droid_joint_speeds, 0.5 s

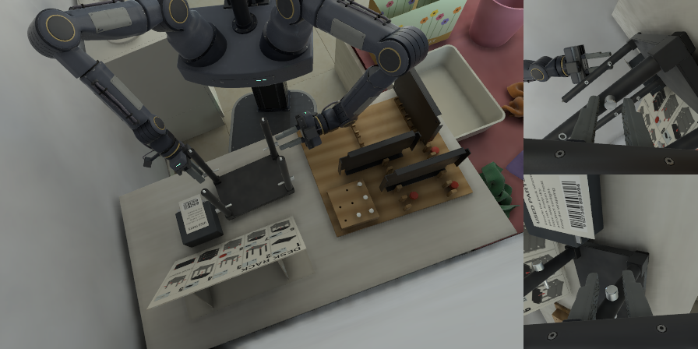R joints 21 48 16 111 -31 3 -104, 497 -136 112, 34 42 -84, -78 -37 -50, 26. L joints 43 71 0 111 74 70 -145, 382 127 108, 41 -91 -2, 63 30 -71, 26. Torso joints 581. Base. Camera 853 252 1092, -34 -17 -93, -5 98 -17

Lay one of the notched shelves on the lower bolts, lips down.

[0.18, 0.02, 0.13, -0.08, -0.04, 0.12, -0.08, 0.76, -0.11, -0.64, -0.35, 0.00, -0.48, 0.05, 0.34, 0.61, -0.001, 0.000, 0.000, 0.000]
